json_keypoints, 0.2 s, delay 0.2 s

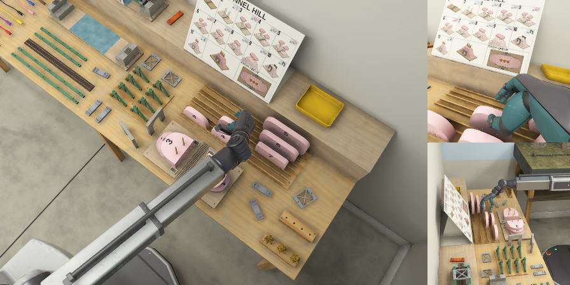R 871 25 107, 8 51 -86, 99 2 10, 34, tips 15 23 122, 21 72 123, 4 72 122, -12 73 119, -27 75 108. Base. Camera 381 -296 1386, 27 23 -93, 66 -76 0
{"arm": {"points": [861.2, -35.7, 210.4, 844.0, 24.6, 104.7, 897.3, 25.7, 110.2], "thumb": [15.3, 23.3, 122.2], "index": [20.6, 71.6, 122.6], "middle": [4.5, 72.1, 122.4], "ring": [-12.3, 72.7, 119.4], "little": [-27.3, 74.8, 107.6]}, "base": [0.0, 0.0, 0.000]}

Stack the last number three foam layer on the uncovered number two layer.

{"arm": {"points": [860.2, -35.3, 206.0, 843.2, 25.1, 100.3, 896.1, 26.1, 105.7], "thumb": [15.3, 24.3, 122.3], "middle": [4.5, 72.8, 122.4], "ring": [-12.4, 71.7, 119.4], "little": [-27.3, 73.8, 107.6]}, "base": [0.0, -0.1, 0.000]}
